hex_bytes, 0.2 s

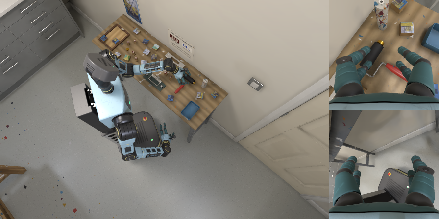R -62 1633 374, 5 54 84, 55 69 -47, 112, tips 19 -66 131, 19 66 131, -19 66 131, -19 -66 131. L 97 1414 722, 61 78 -12, -20 0 -98, 57, tips 19 37 131, 19 -37 131, -19 -37 131, -19 37 131. Base. Camera 2324, -5 95 32, 100 5 0

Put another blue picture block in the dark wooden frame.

8008008008008008000008008008008008008008008008008008008007FF7FB8018008008007E280080080080080080080080080080080080092F5DD808
